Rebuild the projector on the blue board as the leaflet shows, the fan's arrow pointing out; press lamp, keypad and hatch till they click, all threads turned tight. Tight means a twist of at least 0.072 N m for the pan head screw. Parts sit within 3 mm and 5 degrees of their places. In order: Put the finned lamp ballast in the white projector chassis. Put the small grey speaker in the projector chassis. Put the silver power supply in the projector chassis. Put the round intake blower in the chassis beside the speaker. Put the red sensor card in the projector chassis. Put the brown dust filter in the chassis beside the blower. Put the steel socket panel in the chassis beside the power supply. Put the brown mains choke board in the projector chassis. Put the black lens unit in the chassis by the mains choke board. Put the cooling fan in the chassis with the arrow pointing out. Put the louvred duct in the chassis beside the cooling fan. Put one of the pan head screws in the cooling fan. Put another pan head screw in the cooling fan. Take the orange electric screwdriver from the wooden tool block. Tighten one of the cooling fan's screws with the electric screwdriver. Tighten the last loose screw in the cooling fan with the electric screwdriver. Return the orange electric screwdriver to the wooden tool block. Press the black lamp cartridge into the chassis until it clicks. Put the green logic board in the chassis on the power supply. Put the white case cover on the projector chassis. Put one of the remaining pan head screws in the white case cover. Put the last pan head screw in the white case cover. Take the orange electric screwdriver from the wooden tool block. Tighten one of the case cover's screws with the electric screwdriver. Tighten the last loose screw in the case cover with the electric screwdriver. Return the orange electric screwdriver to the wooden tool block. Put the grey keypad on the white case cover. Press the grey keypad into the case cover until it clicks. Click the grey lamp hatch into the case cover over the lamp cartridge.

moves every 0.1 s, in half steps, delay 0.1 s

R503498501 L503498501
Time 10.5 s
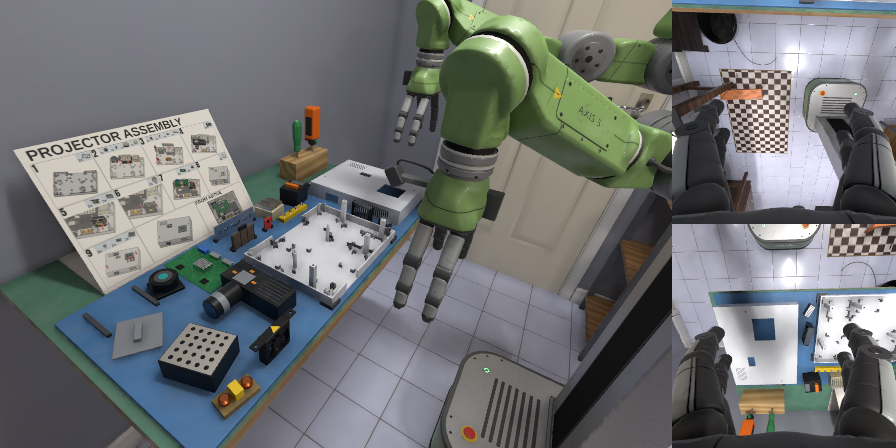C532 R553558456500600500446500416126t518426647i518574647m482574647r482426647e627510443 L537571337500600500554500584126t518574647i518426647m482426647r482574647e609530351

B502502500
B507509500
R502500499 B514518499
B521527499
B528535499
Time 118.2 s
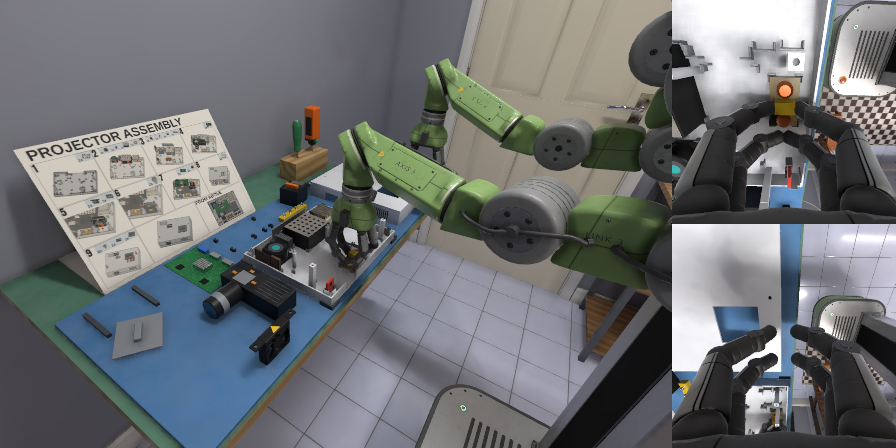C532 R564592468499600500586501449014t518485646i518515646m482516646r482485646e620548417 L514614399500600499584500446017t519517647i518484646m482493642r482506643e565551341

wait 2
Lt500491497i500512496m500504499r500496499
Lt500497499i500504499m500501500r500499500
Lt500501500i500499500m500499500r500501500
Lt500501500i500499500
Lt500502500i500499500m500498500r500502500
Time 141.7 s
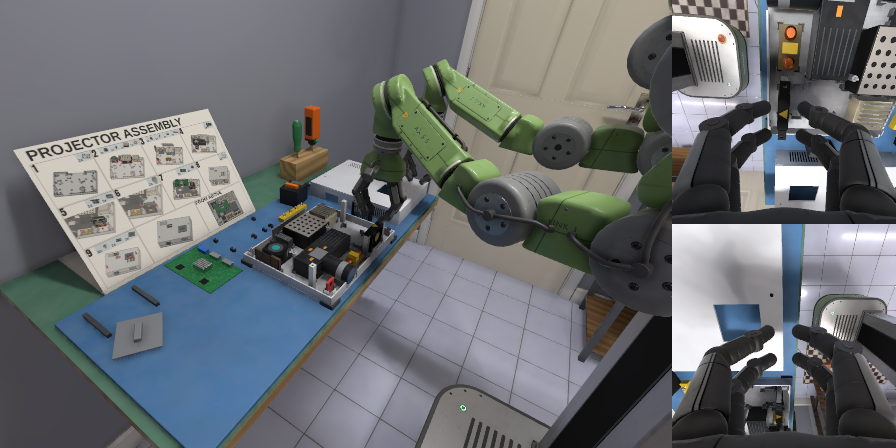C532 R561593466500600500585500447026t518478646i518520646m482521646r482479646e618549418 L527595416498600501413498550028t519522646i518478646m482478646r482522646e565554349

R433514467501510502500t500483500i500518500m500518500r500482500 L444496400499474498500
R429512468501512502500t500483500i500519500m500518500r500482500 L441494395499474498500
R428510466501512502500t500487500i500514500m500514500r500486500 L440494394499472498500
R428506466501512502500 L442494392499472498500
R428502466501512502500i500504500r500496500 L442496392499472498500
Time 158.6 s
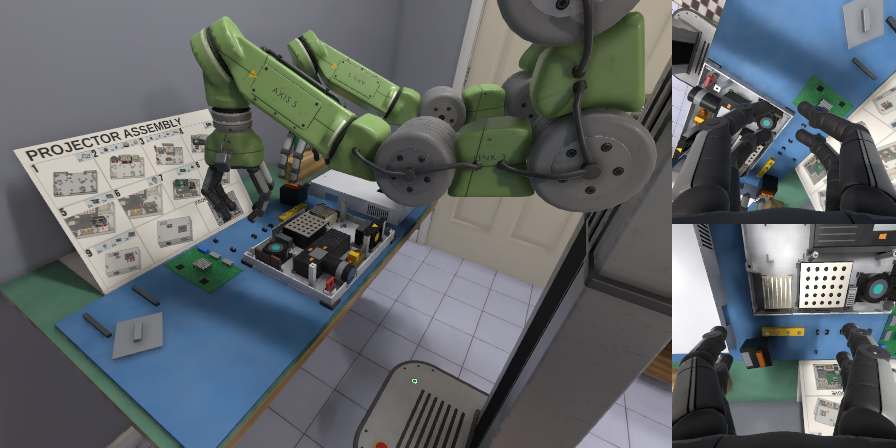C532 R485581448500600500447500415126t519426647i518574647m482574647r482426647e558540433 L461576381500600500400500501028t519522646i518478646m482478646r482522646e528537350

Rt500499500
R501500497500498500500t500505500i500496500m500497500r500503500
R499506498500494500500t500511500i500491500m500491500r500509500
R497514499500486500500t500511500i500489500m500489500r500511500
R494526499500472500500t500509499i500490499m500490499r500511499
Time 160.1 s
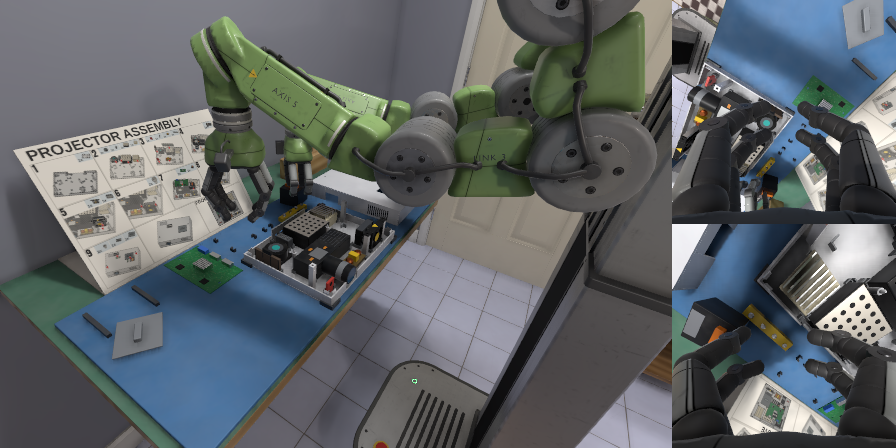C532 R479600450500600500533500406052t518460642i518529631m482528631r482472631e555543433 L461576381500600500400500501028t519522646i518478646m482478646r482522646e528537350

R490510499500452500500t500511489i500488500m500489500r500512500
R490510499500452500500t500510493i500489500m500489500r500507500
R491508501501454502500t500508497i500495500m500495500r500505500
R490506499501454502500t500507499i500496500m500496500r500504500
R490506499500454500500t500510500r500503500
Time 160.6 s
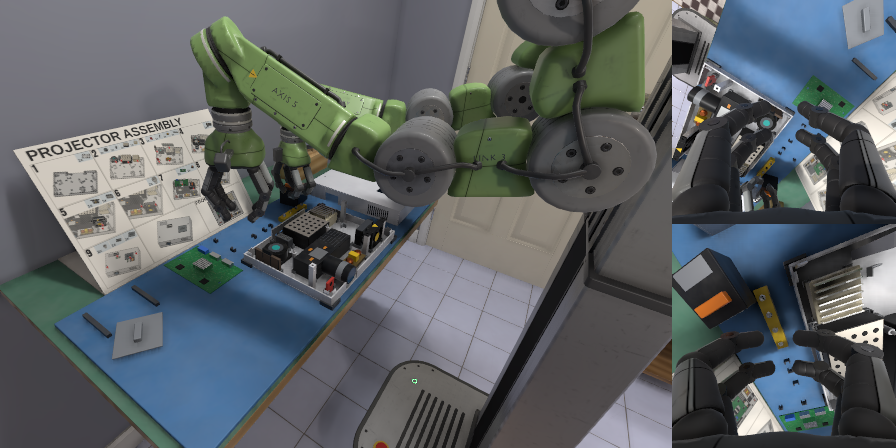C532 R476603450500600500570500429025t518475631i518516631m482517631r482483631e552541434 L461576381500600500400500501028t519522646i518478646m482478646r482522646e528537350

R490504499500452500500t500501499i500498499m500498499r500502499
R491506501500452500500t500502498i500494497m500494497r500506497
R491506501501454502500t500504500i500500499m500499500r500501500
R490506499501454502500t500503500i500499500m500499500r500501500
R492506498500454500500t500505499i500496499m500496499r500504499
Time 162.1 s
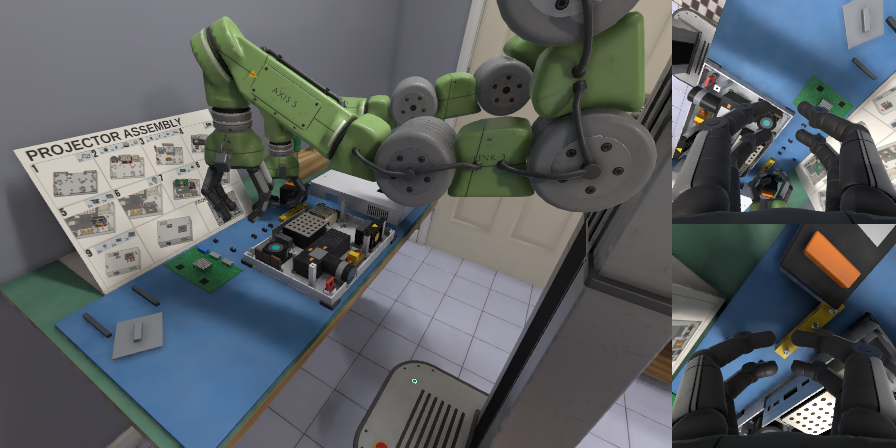C532 R469613451501600500598499521014t518485631i518515630m482515631r482485630e544537435 L461576381500600500400500501028t519522646i518478646m482478646r482522646e528537350

R503500498
hold
hold
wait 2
R503502498
R503506498
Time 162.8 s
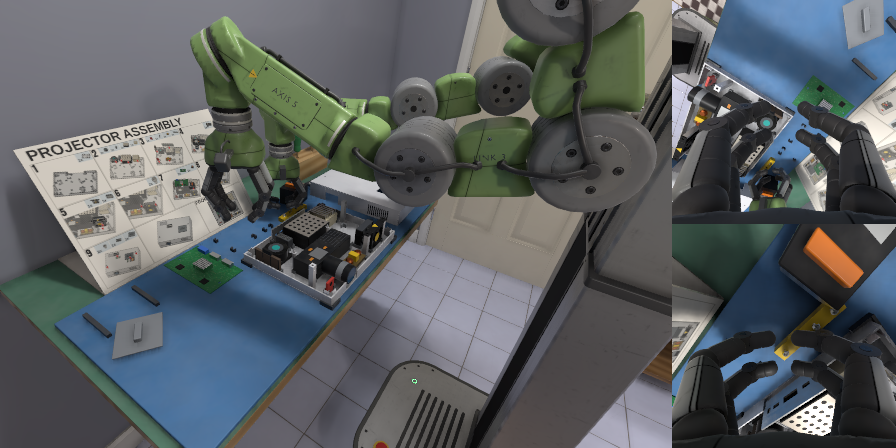C532 R469613451501600500598499521014t518485631i518515630m482515631r482485630e544537435 L461576381500600500400500501028t519522646i518478646m482478646r482522646e528537350

R503510498499500503500
R503514498
R503516498
R503514498
R503510498
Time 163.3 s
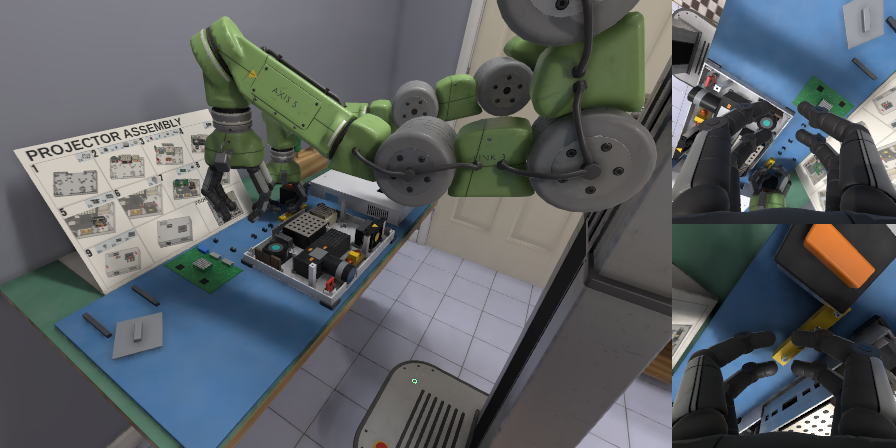C532 R470617451499600500598501521014t518485631i518515630m482515631r482485630e544539435 L461576381500600500400500501028t519522646i518478646m482478646r482522646e528537350

R502506499
hold
hold
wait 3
R503498498
hold
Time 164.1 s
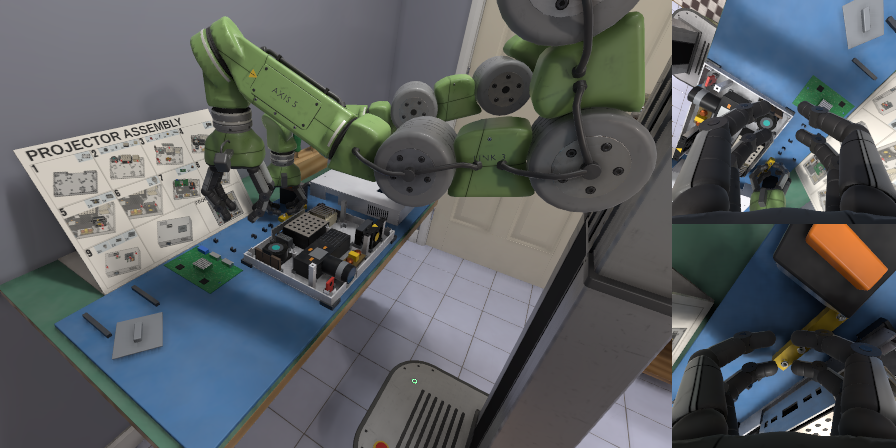C532 R470618451499600500598501521014t518485631i518515630m482515631r482485630e544539436 L461576381500600500400500501028t519522646i518478646m482478646r482522646e528537350

hold
R502498496t500504500i500498500m500497500r500503500
Rt500506500i500495500m500495500r500505500
Rm500495500
Rt500504500i500495500m500495500r500505500
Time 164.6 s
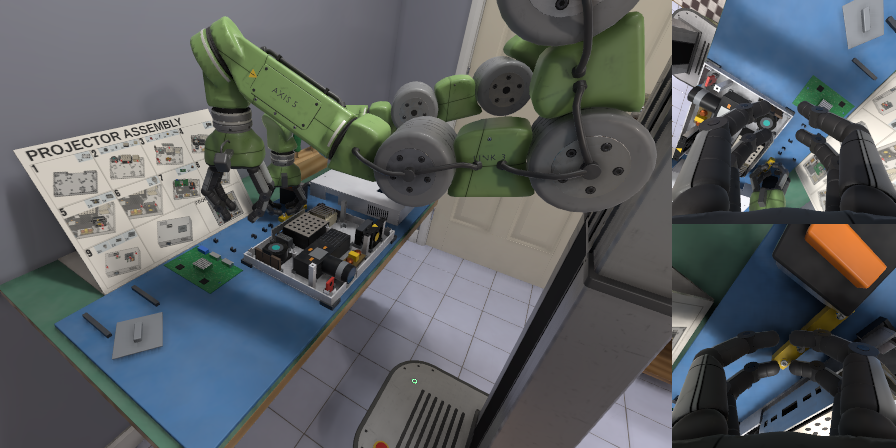C532 R470618451499600500598501521005t518490631i518511630m482511631r482489630e545539435 L461576381500600500400500501028t519522646i518478646m482478646r482522646e528537350

Rt500503500i500495500m500495500r500505500
Rt500503500i500495500m500498500r500502500
R503500498t500504500i500495500m500500499r500500499
Rt500500499i500499499m500497498r500503498
R503498498
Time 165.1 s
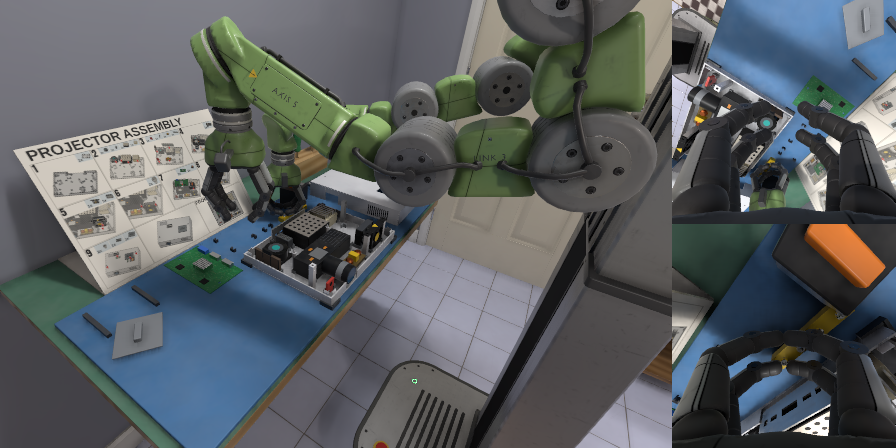C532 R470618451499600500598501521000t518493631i518507631m482510631r482490631e545539435 L461576381500600500400500501028t519522646i518478646m482478646r482522646e528537350

R502496496
R501492497
R501486497
R502480499
R503478498
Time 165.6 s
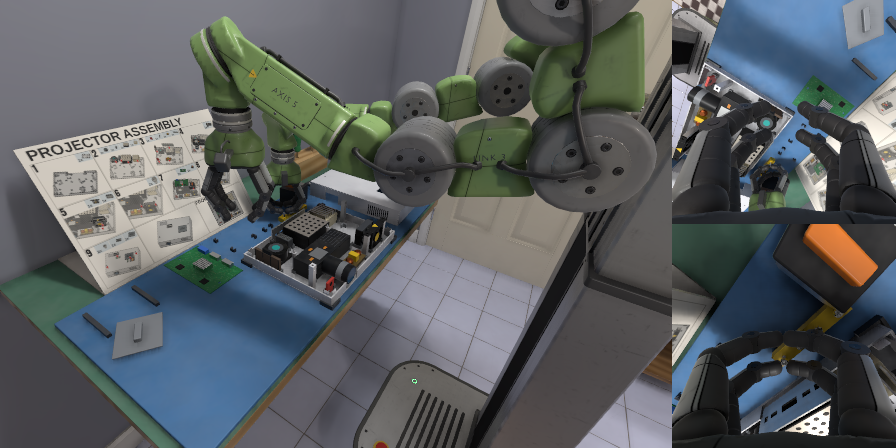C532 R470616451499600500598501521000t518492630i518507630m482510631r482490631e545539435 L461576381500600500400500501028t519522646i518478646m482478646r482522646e528537350

R503480498
R503486498
R501490497
hold
hold
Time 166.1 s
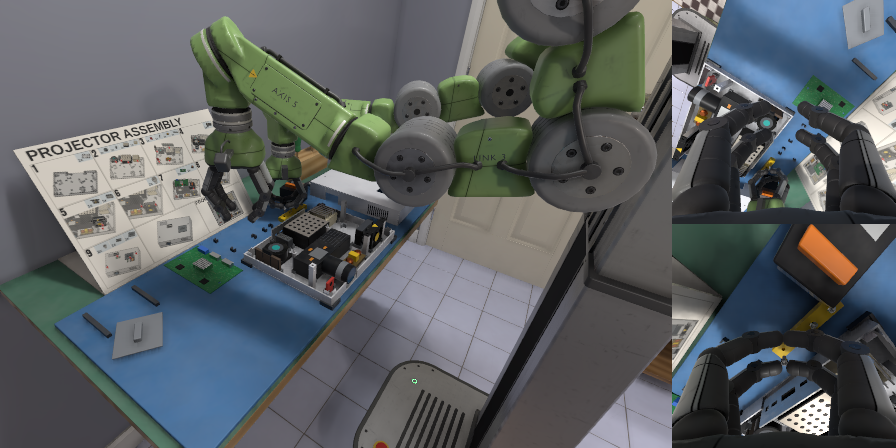C532 R470613451499600500598501521000t518492630i518507630m482510631r482490631e546538435 L461576381500600500400500501028t519522646i518478646m482478646r482522646e528537350

R502500499
R503498498
R508488495
R514478489
R531466478
R550460467
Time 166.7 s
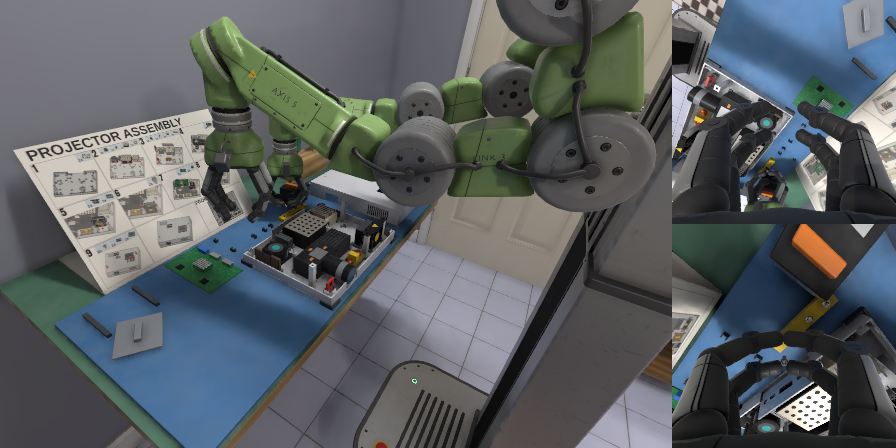C532 R474607448499600500598501521000t518492630i518507630m482510631r482490631e550540434 L460576381500600500400500501028t519522646i518478646m482478646r482522646e528536350

R567468456
R576480448501498497500
R581492445
R581498445
R583500444
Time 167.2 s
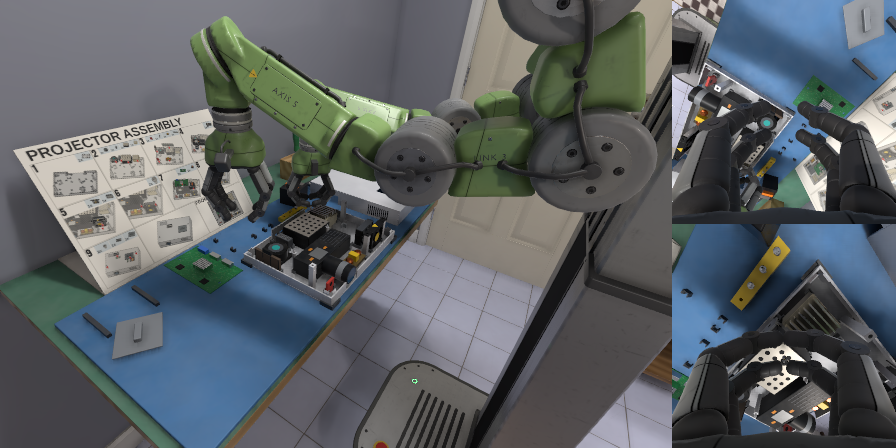C532 R493603436499600500598501522000t518492630i518507630m482510631r482490631e570546427 L461576381500600500400500501028t519522646i518478646m482478646r482522646e528536350

R583496444
R584494443
R583494444
R581496445
R574496449
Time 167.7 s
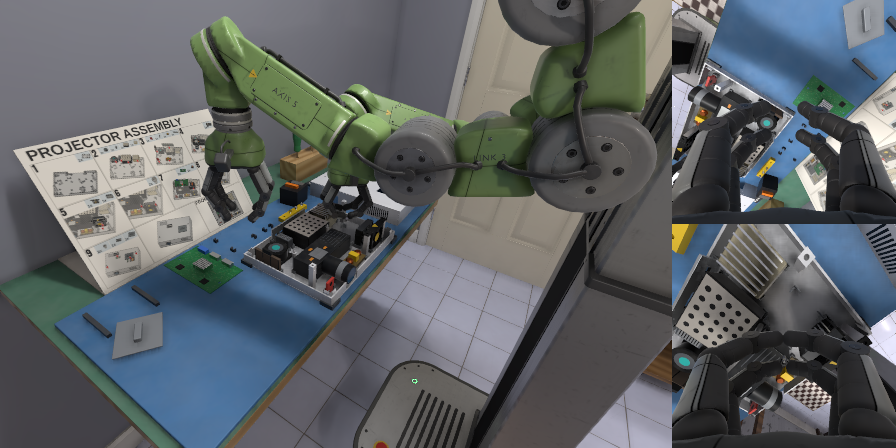C532 R515602422499600501598501522000t518492630i518507630m482510631r482490631e592550423 L461576381500600500400500501028t519522646i518478646m482478646r482522646e528536350

R556496461
R536500474
R517500486
hold
hold
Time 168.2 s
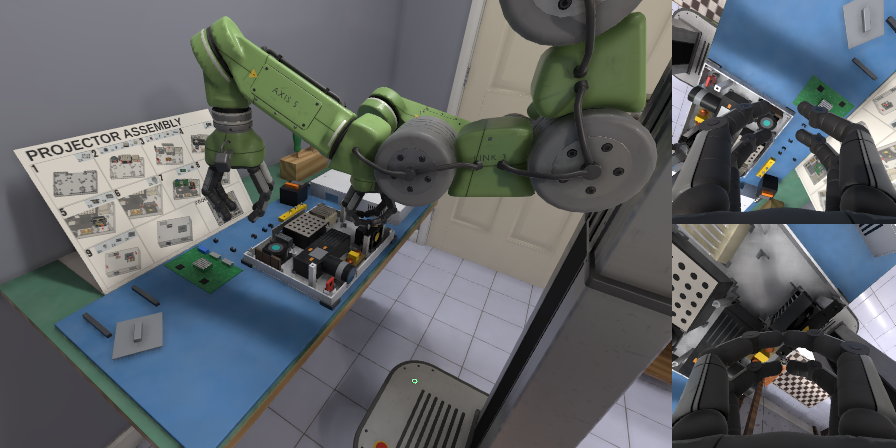C532 R523601416500600500598500522000t518492630i518507630m482510631r482490631e599550423 L461576381500600500400500501028t519522646i518478646m482478646r482522646e528537350

hold
R501500497
hold
R501502497
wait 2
R499500496
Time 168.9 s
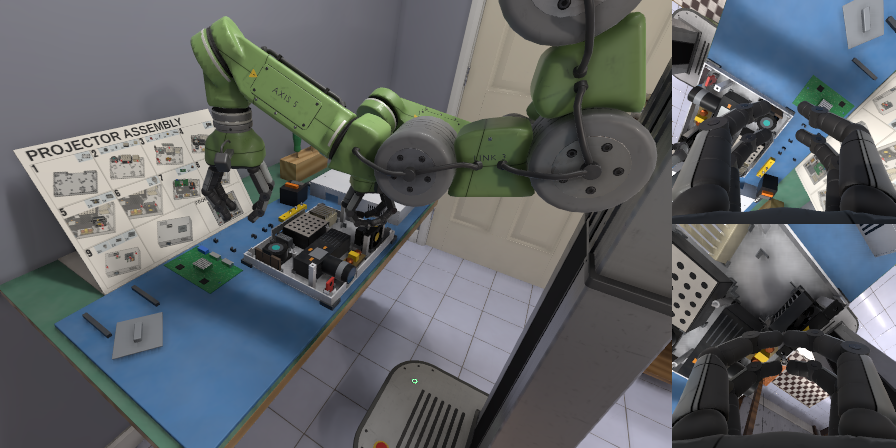C532 R523601416500600500598500522000t518492630i518507630m482510631r482490631e599550423 L461576381500600500400500501028t519522646i518478646m482478646r482522646e528537350

hold
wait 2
R502502499
R502504499
R501504497
R501504497
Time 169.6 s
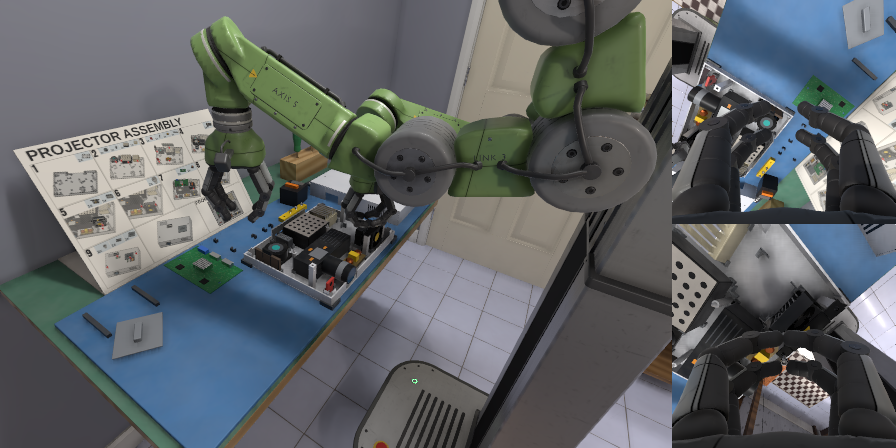C532 R523602416500600500598500522000t518492630i518507630m482510631r482490631e599550423 L461576381500600500400500501028t519522646i518478646m482478646r482522646e528537350

R501506497
R501506497
R501504497
R501504494
R501504494500502500500
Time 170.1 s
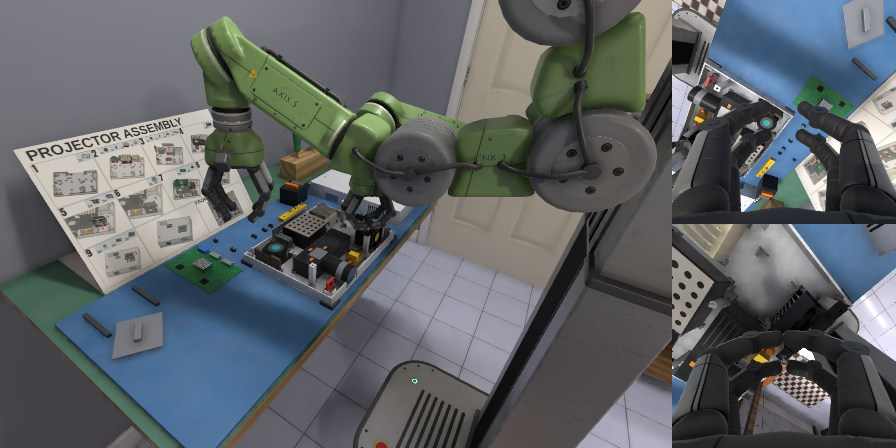C532 R523604416500600500598500522000t518492630i518507630m482510631r482490631e599551423 L461576381500600500400500501028t519522646i518478646m482478646r482522646e528537350

hold
R501502497
R501504497
hold
R502502499
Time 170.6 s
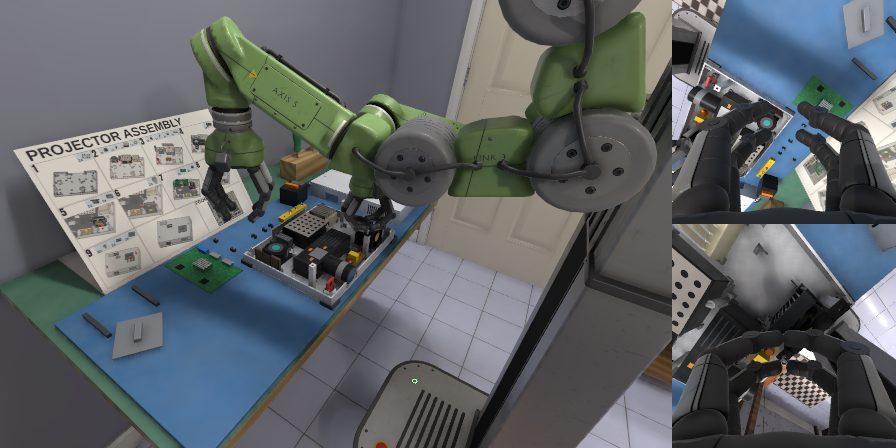C532 R523605416500600500598500521000t518492630i518507630m482510631r482490631e599551423 L461576381500600500400500501028t519522646i518478646m482478646r482522646e528537350

R502502499
R501502497
hold
hold
hold
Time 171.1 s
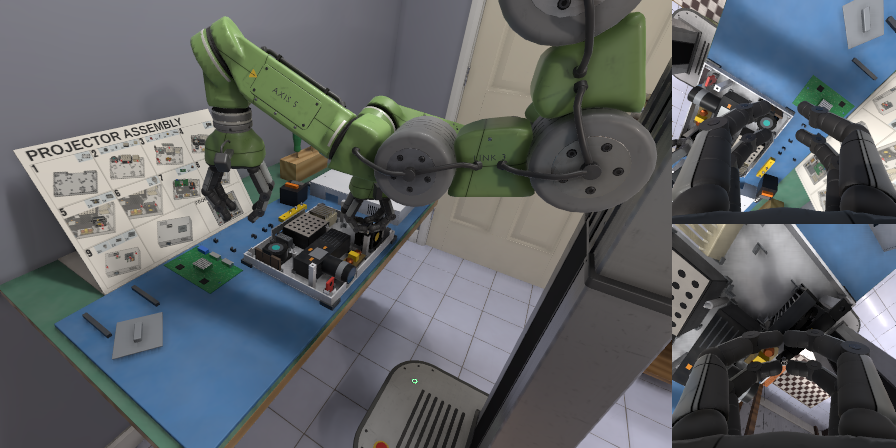C532 R523605416500600500598500521000t518492630i518507630m482509631r482490631e599551423 L461576381500600500400500501028t519522646i518478646m482478646r482522646e528537350

Rt500498500i500502500m500499499r500501499
Rt500494500i500506500m500503499r500497499
Rt500492501i500508501m500506500r500494500
Ri500507500m500506500r500494500
Rt500497500i500504500
Ri500502500
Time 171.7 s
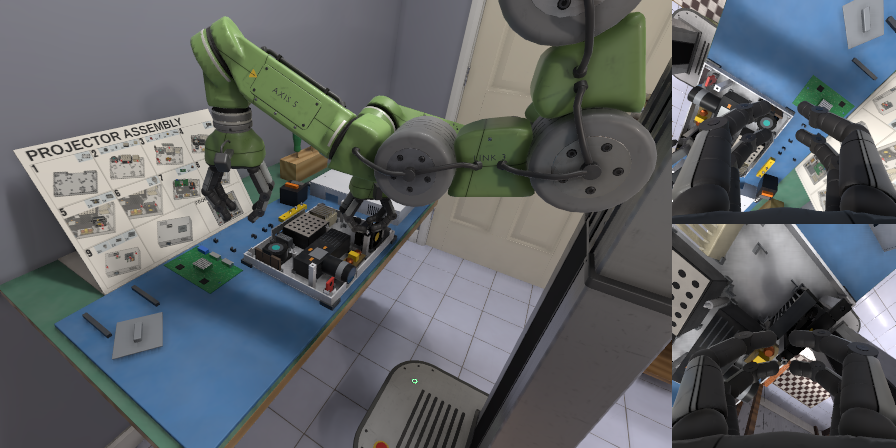C532 R523605416500600500598500521014t518484631i518514630m482515630r482485631e599551423 L461576381500600500400500501028t519522646i518478646m482478646r482522646e528537350

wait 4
R501498497
R501492497
R502482499
R502476499
R501476497
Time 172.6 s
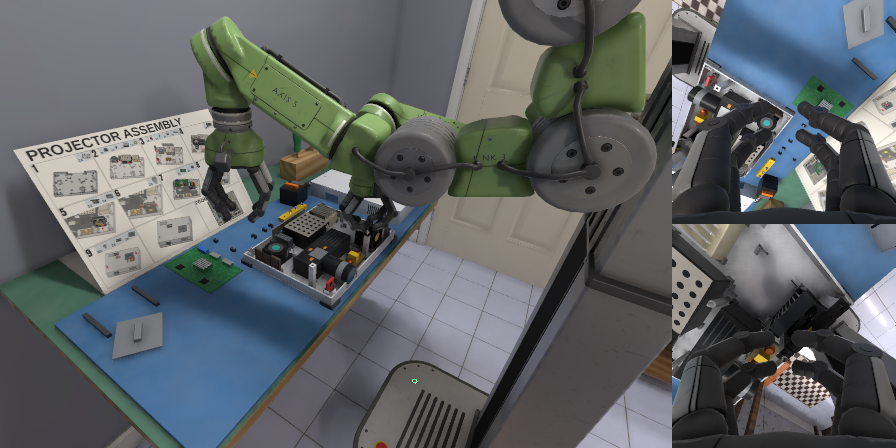C532 R523602416500600500598500521016t518484630i518516630m482516630r482484630e599550423 L461576381500600500400500501028t519522646i518478646m482478646r482522646e528537350

R501482497
R501490497
Re496480501
Re497484499
hold
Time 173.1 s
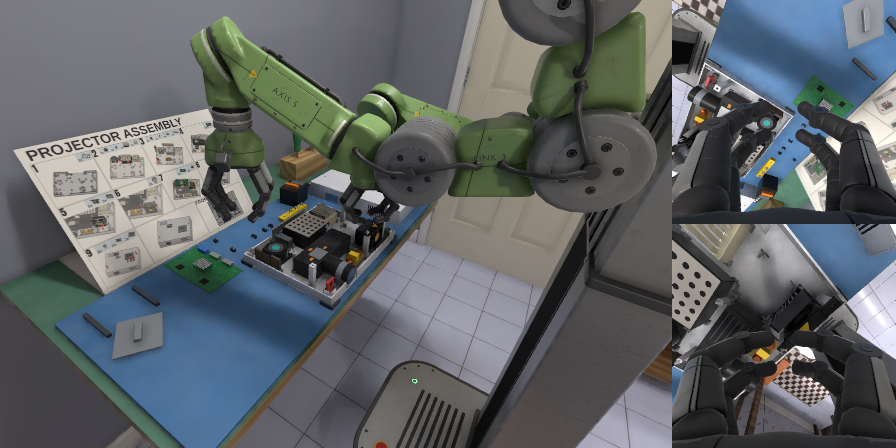C532 R523600416500600500598500521016t518484630i518516630m482516630r482484630e599548423 L461576381500600500400500501028t519522646i518478646m482478646r482522646e528536350

hold
Lt500501500
R499498498 Lt500508503i500492503m500492503r500507503
Lt500521505i500476505m500476505r500524505
Lt500537503i500460502m500460502r500540502
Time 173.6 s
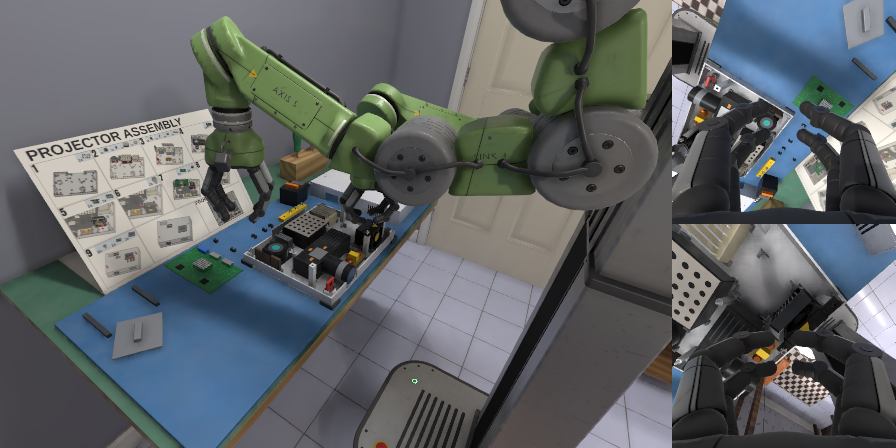C532 R523599416500600500598500521016t518484630i518516630m482516630r482484630e599547423 L461576381500600500400500501047t519531649i518469649m482469650r482531650e528536350

Lt500539498i500458497m500458497r500542497
Lt500527496i500471495m500471495r500529495
Lt500517496
hold
hold
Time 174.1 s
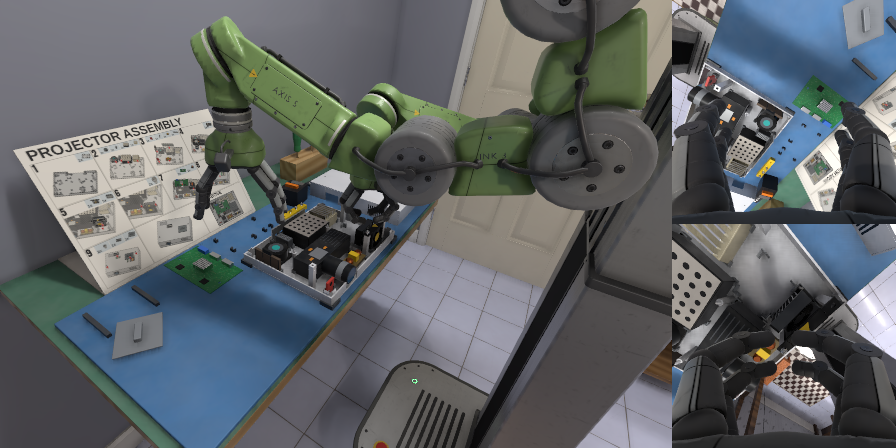C532 R523599416500600500598500521016t518484630i518516630m482516630r482484630e599547423 L461576381500600500400500501126t519575647i518427647m482427647r482573647e528536350

Lt499500500i500499500
R500500500 L502500499t500495500i500503500m500503500r500497500
R499498513 L503508505500492500500t500489500i500509500m500508500r500492500
R497496533 L503518512500482500500t500488500i500512500m500512500r500488500
R496492564 L506532527500468500500t500490500i500512500m500511500r500489500
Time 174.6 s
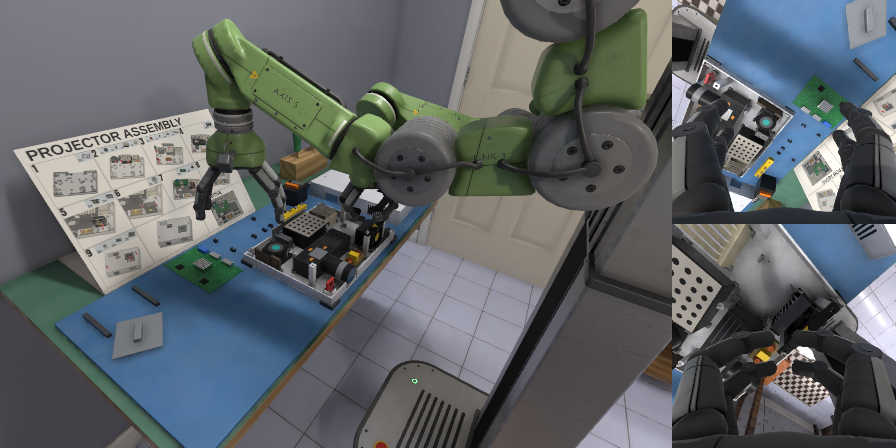C532 R522599419500600500598500521016t518484630i518516630m482516630r482484630e599547423 L461578383500600500400500494114t519565647i518435647m482435647r482565647e528537351

R495490591 L510542541500454500500t500493500i500512500m500511500r500489500
R497488609 L512550547500446500500t500494500i500512500m500511500r500489500
R499486615 L511550550501444502500t500495500i500512500m500511500r500489500
R504486617 L511546550503444501500t500494499i500512497m500511499r500489499
R510486618 L513540549503444501500t500493500i500512492m500511495r500489495
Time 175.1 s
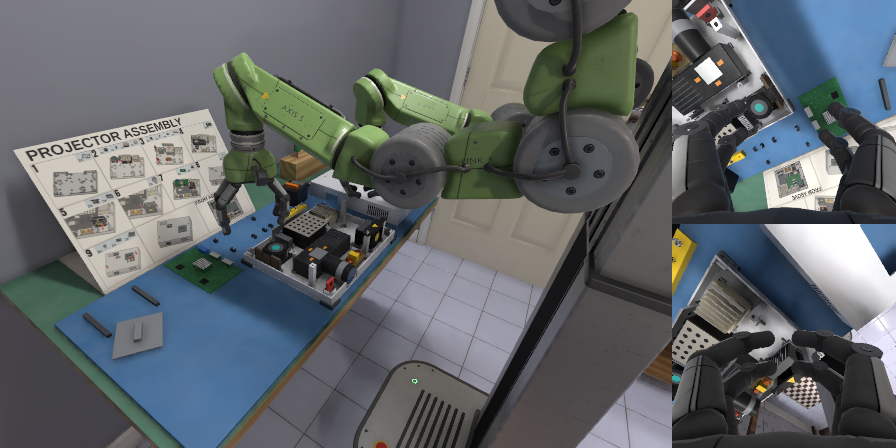C532 R522596448500600499598500521016t518484630i518516630m482516630r482484630e595544426 L464591396500600500414500449084t518554647i518454646m482452647r482548647e528540355

R519486617502498499500 L511536550501444502500t500492500i500513487m500512490r500488490
R525484615 L512532552501442502500t500491498i500512487m500513485r500487485
R532484612 L512526552503442501500t500491495i500511492m500511489r500489489
R540484613 L514520551503442501500t500491491i500510496m500510493r500490493
R546484608 L513516549502444499500t500490488i500510499m500510498r500491498
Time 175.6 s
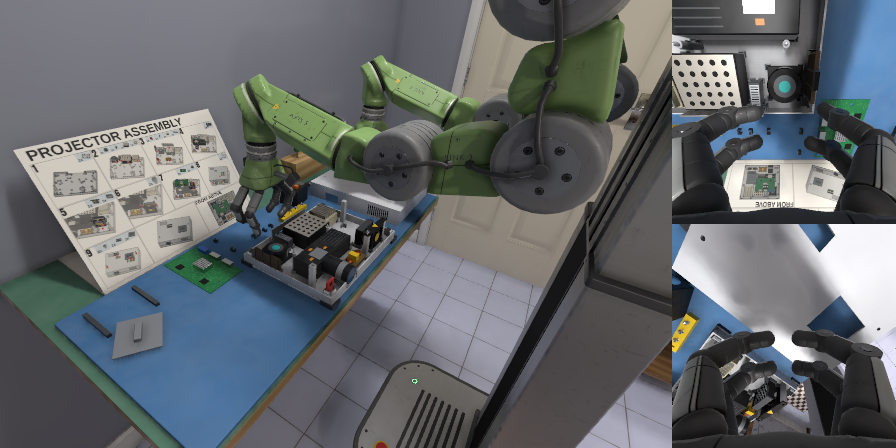C532 R529592480500600499598500522016t518484630i518516630m482516630r482484630e590541434 L466599410500600500453500412050t518540641i518473631m482471631r482529631e526539360

R555484603 L513514549502444499500t500489489i500512499m500511499r500489499
R564484599 L511510550501442502500t500491493i500505500m500511500r500489500
R569482596 L512508552501442502500t500492497i500505500m500505500r500495500e487498532
R573482586 L511506550502444499500t500492499m500504500r500496500e486496533
R572484575 L511504550502444499500t500490500e487488535
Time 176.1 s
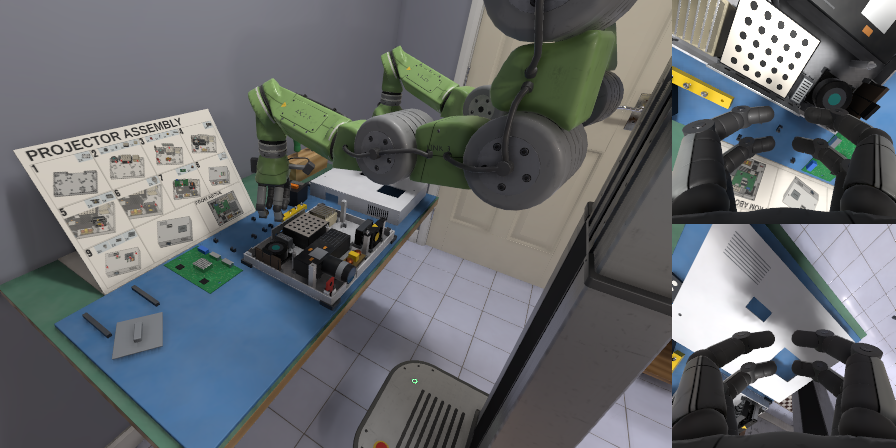C532 R546588506500600499598500522016t518484630i518516630m482516630r482484630e590537444 L469602424500600500504500400025t518524630i518484631m482483630r482517630e523538369

R556488554 L511504550503442501500t500499500
R537494531 L513504549503442501500t500498499i500506498m500506498r500494498
R518496512 L513504549500444500500t500496500i500501500m500501500r500499500
L511504550500444500500t500497499i500502499m500502499r500498499
L511504550501442502500t500495499i500504498m500504498r500496498
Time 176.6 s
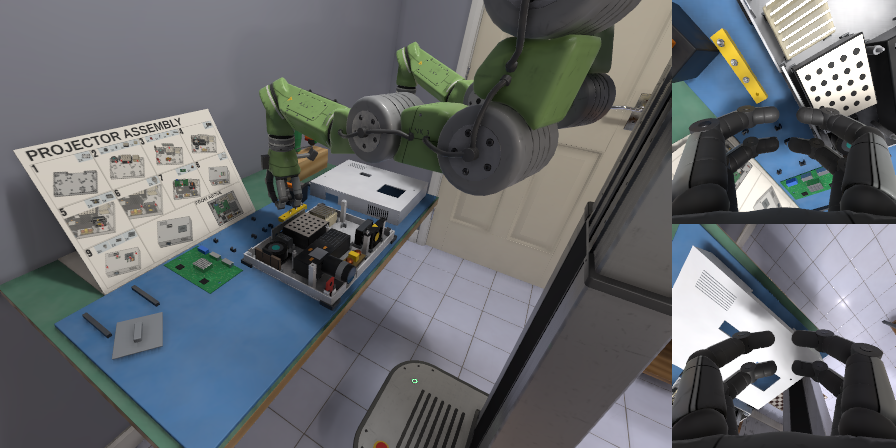C532 R555587515500600500598500522016t518484630i518516630m482516630r482484630e591535447 L472604439500600499554499416015t518518630i518487630m482487630r482513630e520533378

R499500496 L511504550503442501500t500499500i500499500m500499500r500501500e490490540
Re498504504 L513504549503442501500t500498501i500497501m500497501r500503501e490498540
Re498498504 L513504549503444501500i500496502m500496502r500504502e491494542
L512506547503448501500
L509512539500454500500
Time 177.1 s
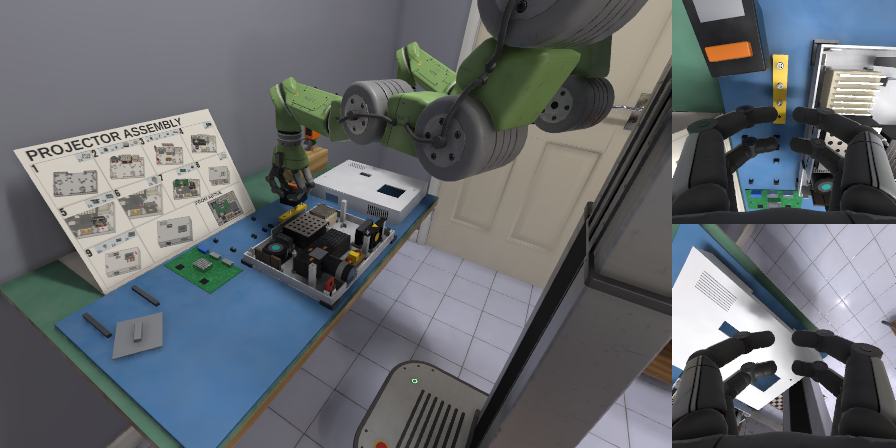C532 R555587515500600500598500522016t518484630i518516630m482516630r482484630e591535447 L475605453500600500589500455014t518515630i518485630m482485630r482515630e518530389

L506524524500468500500
L503532512503484501500
L503528501503494501500
L503518498
L501508497
